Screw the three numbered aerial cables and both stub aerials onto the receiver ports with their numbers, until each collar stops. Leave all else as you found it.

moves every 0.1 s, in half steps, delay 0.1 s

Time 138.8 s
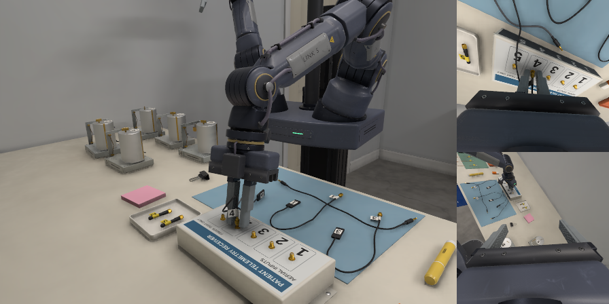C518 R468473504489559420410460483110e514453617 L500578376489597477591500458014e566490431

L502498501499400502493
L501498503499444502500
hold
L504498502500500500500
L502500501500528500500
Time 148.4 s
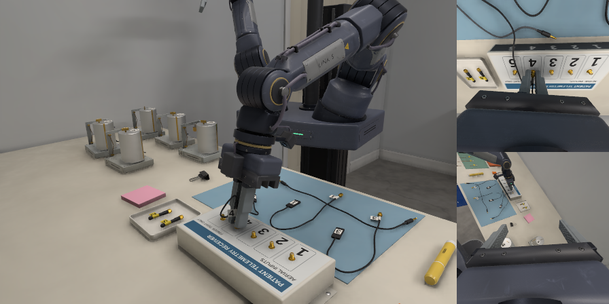C518 R468473504489559420410460483110e514453617 L500578376476597489545501411008e573494427

L501498503498578499500
L501498503498538499500
L501498503498510499500
L501498503500492500500
L503498499499456502500
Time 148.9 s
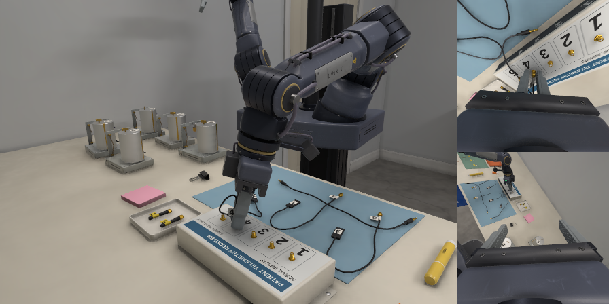C518 R468473504489559420410460483110e514453617 L500578376474597500500500400014e574502424

L503500499500414500500
L503498499498390499500e484454519
L500498500498384499500
L502498501500382500500
L502498501500380500500
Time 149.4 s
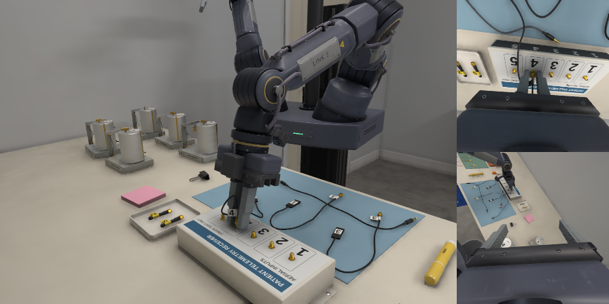C518 R468473504489559420410460483110e514453617 L500578376483597481574500433014e572493428

L502498501500378500500
L502498501499378502493
L502496501497406501500
L502498501498454499500
L504498502500486500500
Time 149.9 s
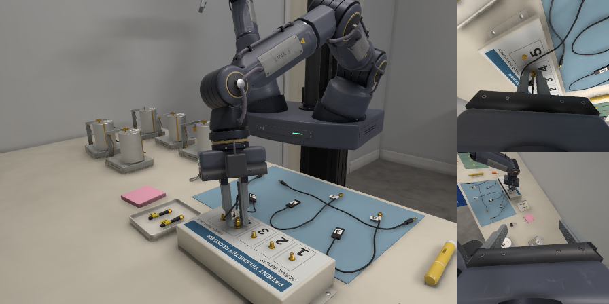C518 R468473504489559420410460483110e514453617 L500578376506596474597500523009e555493436

L502498501500504500500
L502498501500538500500
L502500501500582500497e549482477
L502500501502612501500
L501500503502620501500
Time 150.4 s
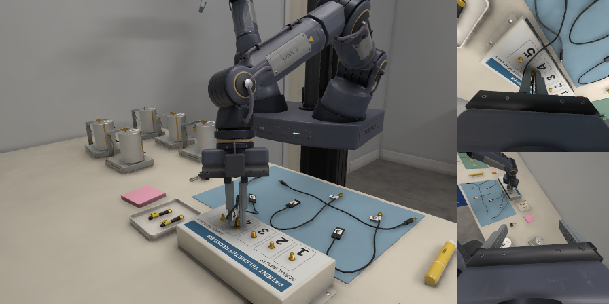C518 R468473504489559420410460483110e514453617 L500578376496596474599500485008e559491434

L501500503500618500500
L501500503500618500500
L501500503501616498500
L501500503499614497500
L501500503500596500507
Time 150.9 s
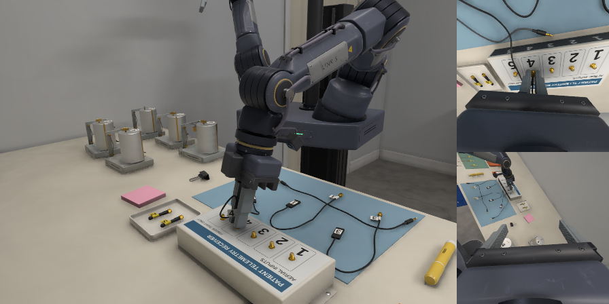C518 R468473504489559420410460483110e514453617 L500578376476597492534500406007e574496426

L501500503499556502500
hold
L501500503498498499500
L501500503501474498500e502496501
L500498500500430500500
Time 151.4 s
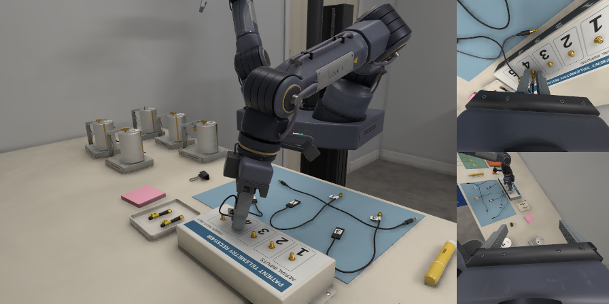C518 R468473504489559420410460483110e514453617 L500578376474597499503500400014e575502424

L501496498500398500500
L502496501500388500500
L502498501500384500500
L503498499498382499500
L502498501500380500500
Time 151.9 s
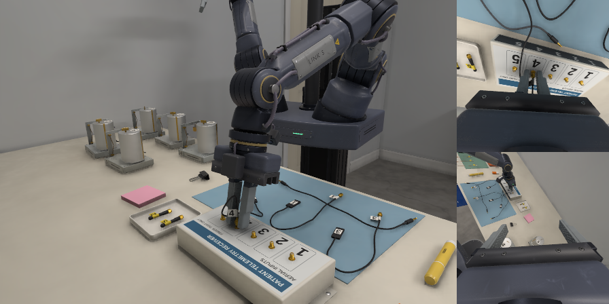C518 R468473504489559420410460483110e514453617 L500578376485597479583500444014e570492429

L502498501500380500500e435514528
L504498502500394500493
L504498502498432499500
L502498501498474499500
L502498501500498500500
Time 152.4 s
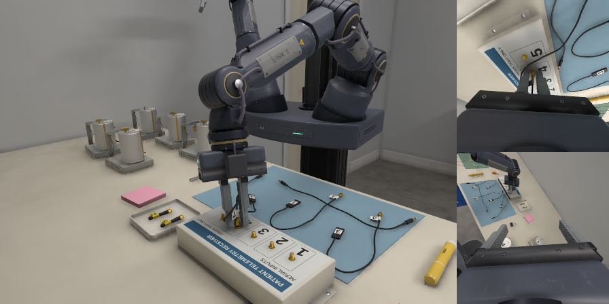C518 R468473504489559420410460483110e514453617 L500578376507596475597500525014e555493436

L502500501500520500500
L502500501501564503500
L502500501502602501500
L502500501500618500497
L499500502500622500500e569512465
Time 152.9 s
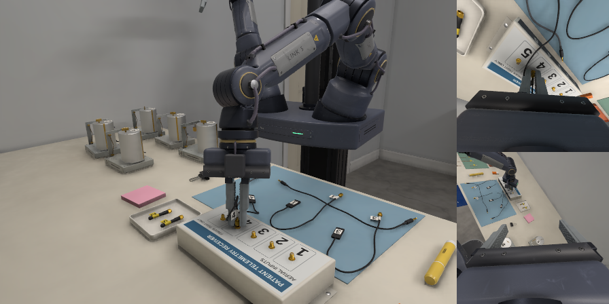C518 R468473504489559420410460483110e514453617 L500578376493597475596500473008e561490434

L499500502500616500500
L499500502500614500500
L499500502500614500500
L501498503500608500507
L501498503499570502500
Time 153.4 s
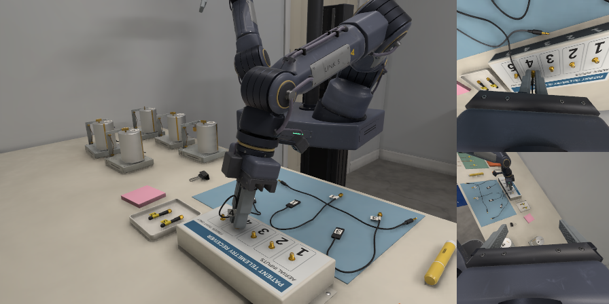C518 R468473504489559420410460483110e514453617 L500578376475597495522501403008e575497425

hold
L501498503498504499500
hold
hold
hold
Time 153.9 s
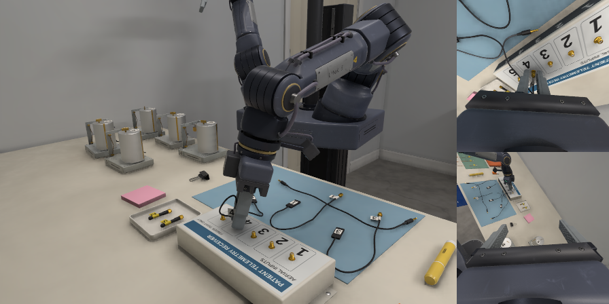C518 R468473504489559420410460483110e514453617 L500578376474597500502500400015e575501424

hold
L500500500500452500500
L500500500500404500500e494460513
L502496501500388500500
L502496501500384500500
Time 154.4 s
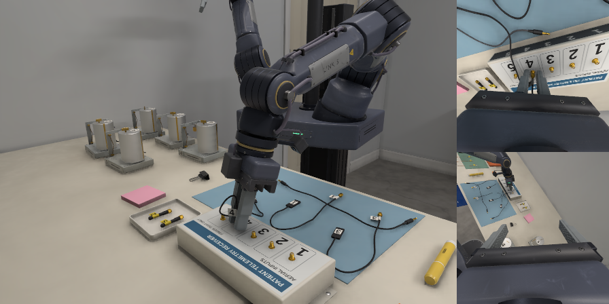C518 R468473504489559420410460483110e514453617 L500578376477597489544500410015e575497425

L502498501500382500500
L502498501500380500500
L502498501498382499500e436504531
L502498501498382499492
L502498501499416502500
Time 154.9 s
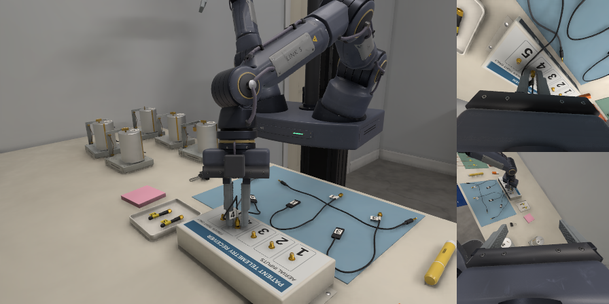C518 R468473504489559420410460483110e514453617 L500578376500597474600500498015e561491434

L501498503499462502500
hold
L502498501500508500500
L502498501500546500500
L502498501500590500500
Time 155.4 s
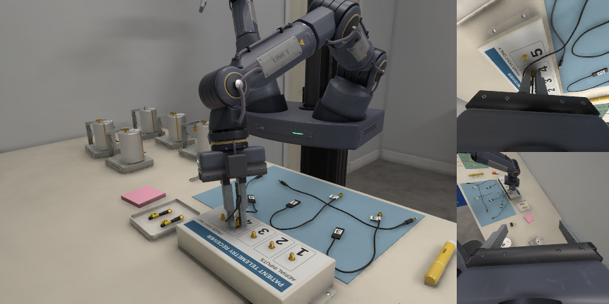C518 R468473504489559420410460483110e514453617 L500578376505597474598500519008e555493436

L502498501500614500500
L501498503500620500500
L501498503500618500500e563524462
L501498503500618500500
L501498503500616500500
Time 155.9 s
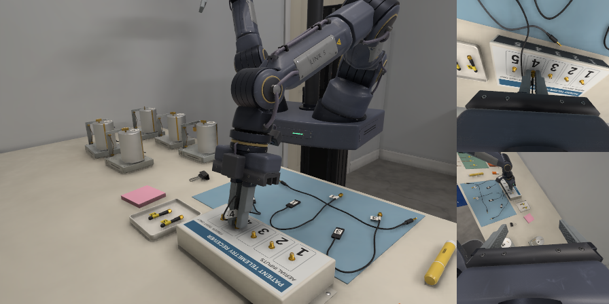C518 R468473504489559420410460483110e514453617 L500578376480596483567501426008e570492429

L501498503498616499506
L501498503498588499500
L501498503500548500500
hold
L501498503498496499500
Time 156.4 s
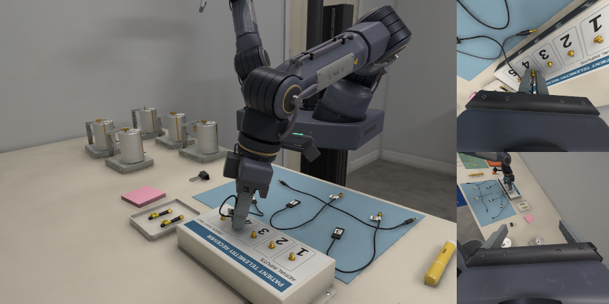C518 R468473504489559420410460483110e514453617 L500578376474596501499501400014e575502424

L500500500498464499500
L500498500500422500500
L503498499500394500500e490452520
L502498501498388499500
L502498501500384500500
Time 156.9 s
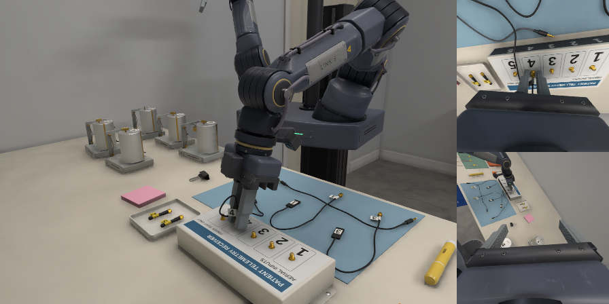C518 R468473504489559420410460483110e514453617 L500578376478597486555500417014e574495426

L502496501500380500500
L504498500500378500500e436498531
L502498501498382499500
L502498501498402499493
L501498503499442502500
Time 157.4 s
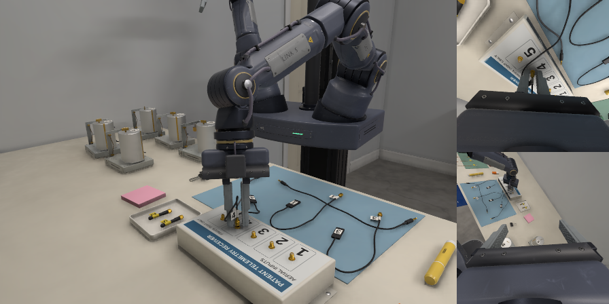C518 R468473504489559420410460483110e514453617 L500578376503597474600500509014e559492434

L504498502499478502500
L504498500500500500500
L502500501500528500500
L502500501500572500500
L502500501500606500497
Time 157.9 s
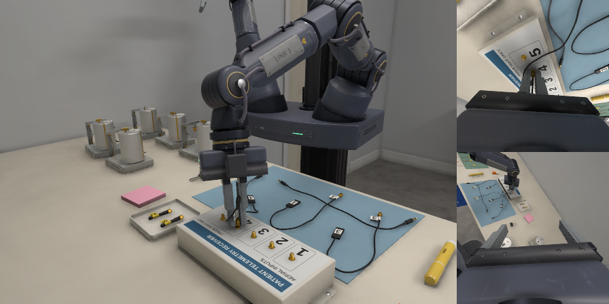C518 R468473504489559420410460483110e514453617 L500578376503596474599500511008e556493436

L500500500500620500500e569500465
L499500502501618498500
L499500502501616498500
L499500502500616500500
L501500503500614500500
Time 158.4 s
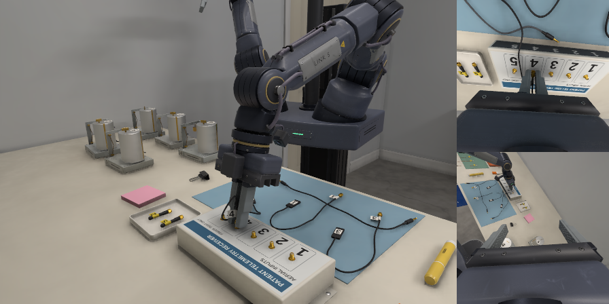C518 R468473504489559420410460483110e514453617 L500578376479597486557500418008e572493428

L501500503500602500506
L501500503500562500500
L501500503499526502500
L501500503498502499500
L500500500498480499500
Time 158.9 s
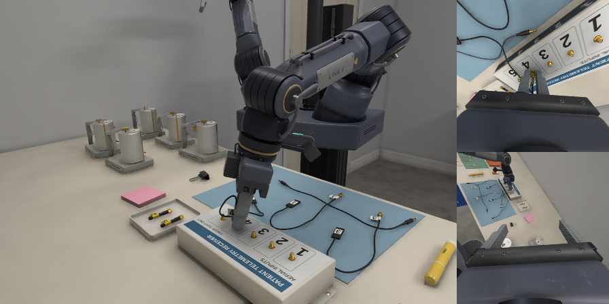C518 R468473504489559420410460483110e514453617 L500578376474596501499500400014e575502424

L500498500500438500500e504474506
L502498501500404500500
L502496501500386500500
L500496500500384500500
L502498501500382500500
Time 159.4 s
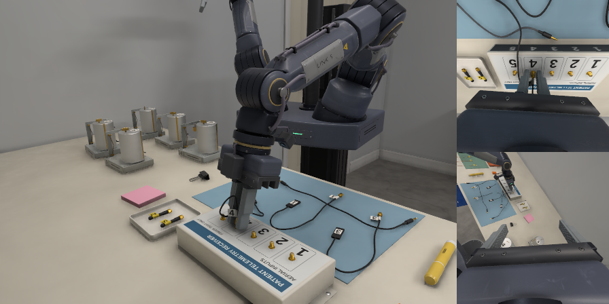C518 R468473504489559420410460483110e514453617 L500578376480597483565500424014e573494427

L502498501498380499500e438490532
L502498501498380499500
L504498502500386500493
L502498501499430502500
L502498501499474502500
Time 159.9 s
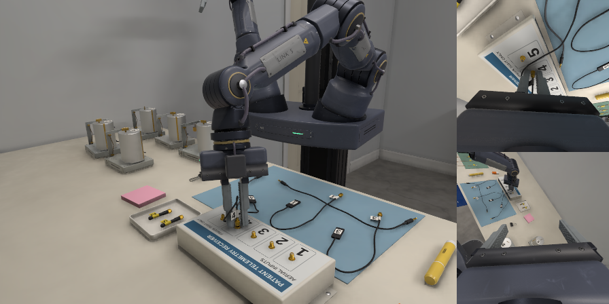C518 R468473504489559420410460483110e514453617 L500578376505597475598500518014e557493435

L504498502500496500500
hold
hold
L501498503500500500497
L501498503500500500506
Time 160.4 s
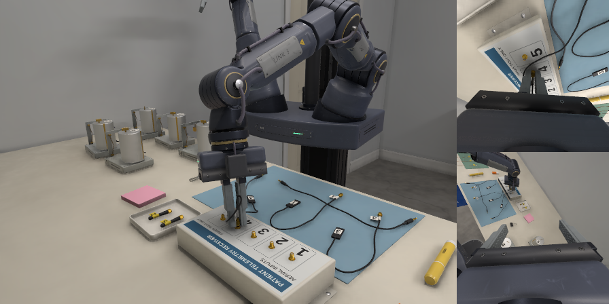C518 R468473504489559420410460483110e514453617 L501578376506597475597500523008e555493436

hold
hold
L502500501500550500500
L501500503502598501500
L501500503502620501500
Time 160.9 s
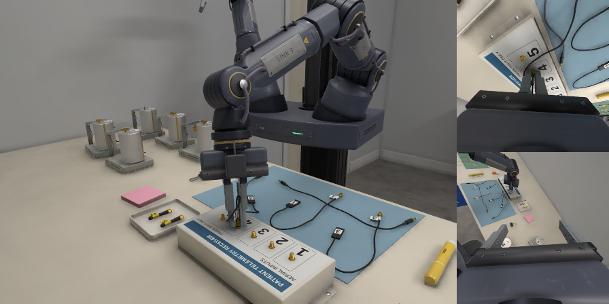C518 R468473504489559420410460483110e514453617 L500578376499596474600500499008e557492435

L501500503501620498500
L501500503501618498500e561530463
L501500503500614500500
L501500503500612500500
L501498503498612499510
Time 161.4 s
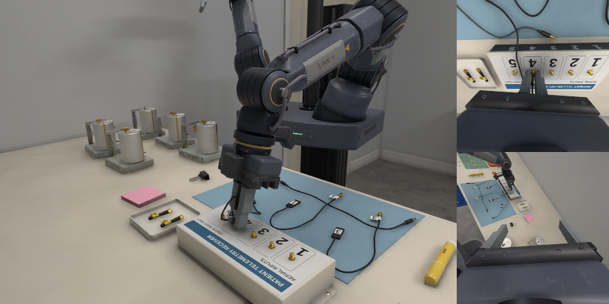C518 R468473504489559420410460483110e514453617 L500578376476597489546501411008e573495427

L501498503498580499507
L501498503500540500500
L501498503500510500500
L502500501500494500500
L503500499498456499500
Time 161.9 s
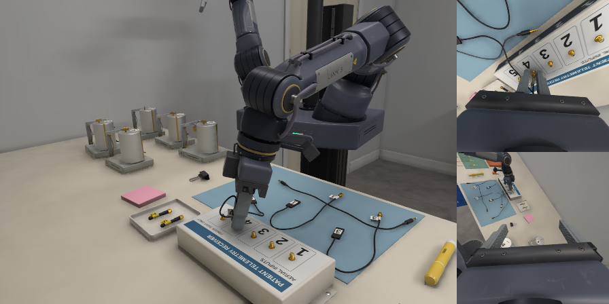C518 R468473504489559420410460483110e514453617 L500578376474597501500501400015e575502424

L502498501498414499500
L502496501499392502500
L502498501499386502500e468460524
L503498499500384500500
L502498501500382500500
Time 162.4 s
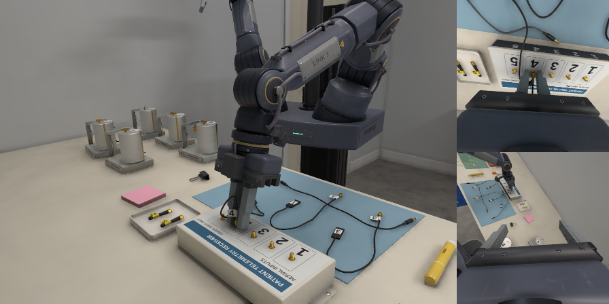C518 R468473504489559420410460483110e514453617 L500578376483597481575500433015e572492428

L502498501500380500500
L502498501500380500493
L502496501500410500500
L501498503498458499500
hold
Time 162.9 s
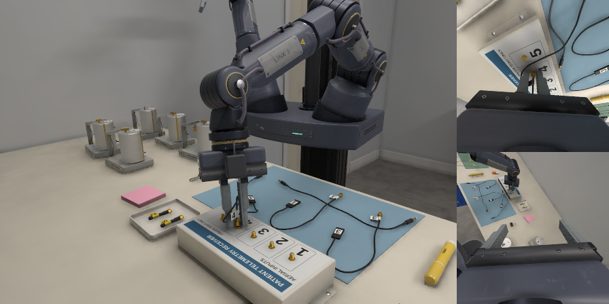C518 R468473504489559420410460483110e514453617 L500578376506597475598500522015e555493436

hold
L502500501502500501497
hold
hold
hold
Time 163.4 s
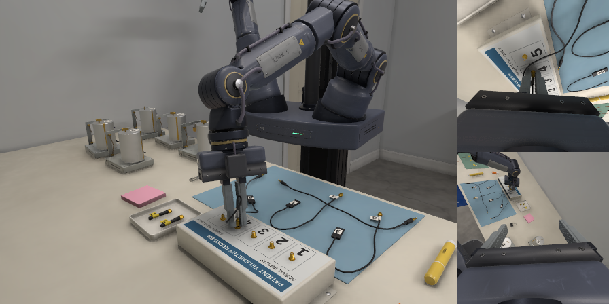C518 R468473504489559420410460483110e514453617 L501578376506597475597500523008e554494436

hold
hold
L502500501499540502500e527488486
L502500501499578502500
L502500501500594500500
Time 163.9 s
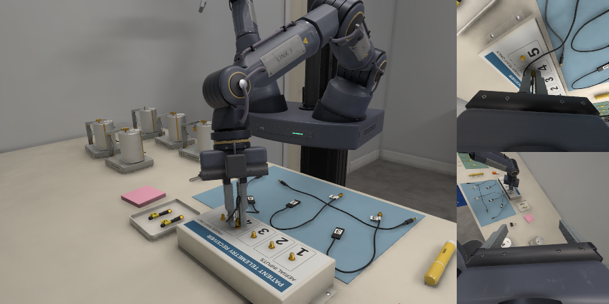C518 R468473504489559420410460483110e514453617 L500578376501597474600500504008e556492435

L501500503501596498500
L501500503500596500500
L501500503500596500500
L501500503500594500500
L501500503500590500500
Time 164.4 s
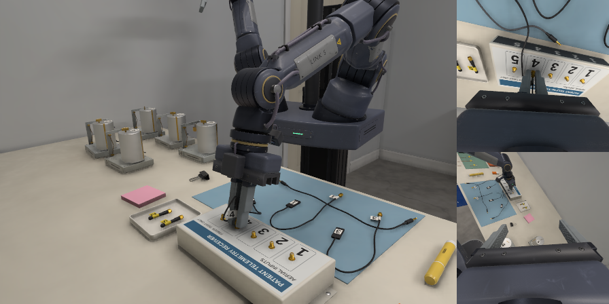C518 R468473504489559420410460483110e514453617 L500578376480596483566500425008e570491429

L501500503500556500500
L501500503500522500500e506518492
hold
hold
hold
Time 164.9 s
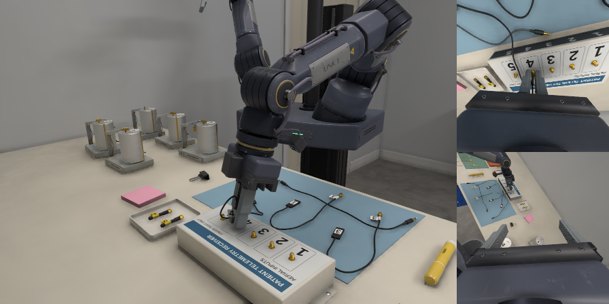C518 R468473504489559420410460483110e514453617 L500578376476596490538500408008e575497425

hold
hold
hold
L501500503500542500500
L501500503500576500500
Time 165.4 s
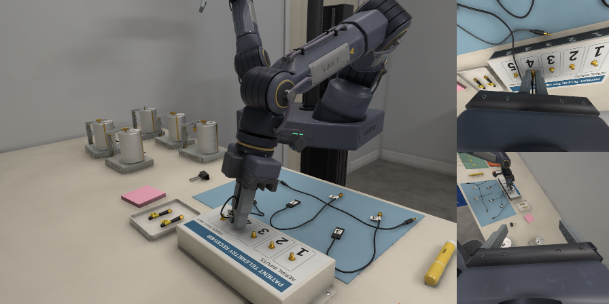C518 R468473504489559420410460483110e514453617 L500578376476597491535500406008e575497425

L501500503500558500500
L501500503500524500500
hold
hold
L501500503500504500506
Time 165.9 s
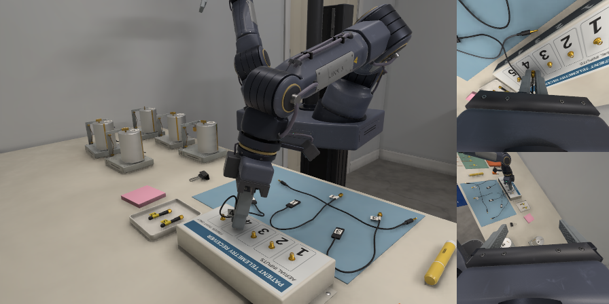C518 R468473504489559420410460483110e514453617 L500578376474597499502500400008e575502424

L501500503500508500500
L501500503500502500500
L501500503500488500500
L500498500500448500500
L501496498500408500500
